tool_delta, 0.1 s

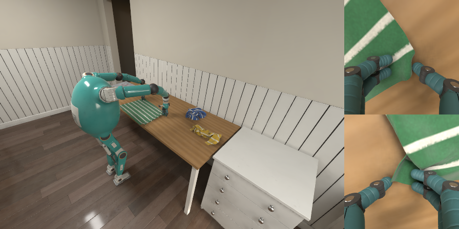R -36 849 1382, 0 100 0, -43 0 91, 29, tips 0 -23 145, 12 22 146, -12 23 146. L -344 849 1763, 2 100 0, -1 0 100, 31, tips 0 26 145, 12 -22 146, -12 -23 146. Base. Camera 1666, 2 52 85, 100 -5 0

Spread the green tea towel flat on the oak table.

R500499503501500500487t500510497i500494498m500494498 L500499503500500500495t500494498i500501499m500503499 B500500500
